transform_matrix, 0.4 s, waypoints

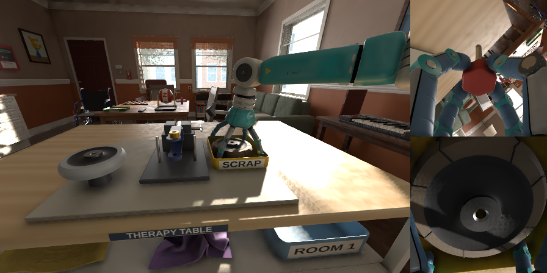R 596 -157 37, 11 9 -99, 68 -74 0, 126, tips 0 -77 121, 86 0 115, 0 66 125, -86 0 115. L 468 403 259, 71 19 -68, -11 98 17, 27, tips 0 20 123, 20 0 123, 0 -21 122, -21 0 122. Camera 169 -12 233, 93 -12 -35, -13 -99 0
right matrix: 0.729 0.676 0.107 0.596 0.670 -0.737 0.095 -0.157 0.143 0.003 -0.990 0.037; gripper: 0.126; thumb: 0.000 -0.077 0.121; index: 0.086 0.000 0.115; middle: 0.000 0.066 0.125; ring: -0.086 0.000 0.115
left matrix: -0.697 -0.111 0.709 0.468 0.042 0.980 0.195 0.403 -0.716 0.166 -0.678 0.259; gripper: 0.027; thumb: 0.000 0.020 0.123; index: 0.020 0.000 0.123; middle: 0.000 -0.021 0.122; ring: -0.021 0.000 0.122

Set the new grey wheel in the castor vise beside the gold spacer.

right matrix: 0.722 0.677 0.145 0.586 0.663 -0.736 0.136 -0.145 0.199 -0.002 -0.980 0.107; thumb: 0.000 -0.082 0.117; index: 0.082 0.000 0.117; middle: 0.000 0.081 0.118; ring: -0.082 0.000 0.117
left gripper: 0.012; thumb: 0.000 0.005 0.116; index: -0.001 0.003 0.112; middle: -0.001 0.000 0.112; ring: 0.001 0.003 0.110
